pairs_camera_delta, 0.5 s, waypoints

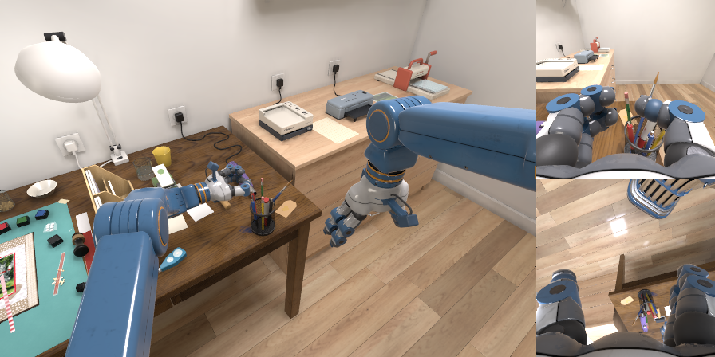R 191 89 563, 0 78 62, -97 15 -18, 115, tips 0 -72 116, 15 70 117, -15 70 117. L -73 2 879, 85 -29 43, 52 48 -70, 20, tips 0 22 108, 15 -20 109, -15 -20 109. Camera 747, 0 -78 -62

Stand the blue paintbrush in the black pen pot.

R: position x=+0 y=+0 z=+0 | L: position x=-68 y=-19 z=-67 rotation rx=+0.0 ry=+0.1 rz=+0.1 grip=+1 thumb thumb_x=+0 thumb_y=+0 thumb_z=+0 index index_x=+0 index_y=+0 index_z=+0 middle middle_x=+0 middle_y=-1 middle_z=+0
